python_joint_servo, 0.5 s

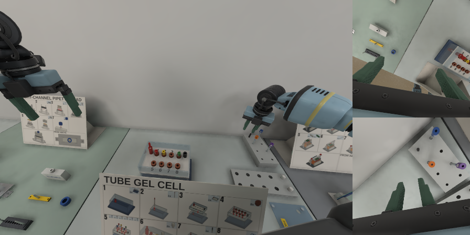R joints 111 64 -97 85 -95 80 -116, 539 -465 991, 14 -6 -99, -66 -75 -5, 30. L joints 129 47 -87 87 -76 109 -137, 504 298 1201, 0 0 -100, 0 -100 0, 110. Torso joints 472. Base. Camera 155 -15 1406, 79 -13 -60, -17 -99 0
right.servo_j([1.931, 1.111, -1.685, 1.489, -1.654, 1.391, -2.026])
right.gripper.move(0.030)
left.servo_j([2.252, 0.813, -1.523, 1.511, -1.326, 1.894, -2.396])
left.gripper.move(0.110)
torso.move(0.472)
base.move(0.000, 0.000, 0.000)

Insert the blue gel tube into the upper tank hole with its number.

right.servo_j([1.861, 1.105, -1.651, 1.126, -1.627, 1.287, -2.723])
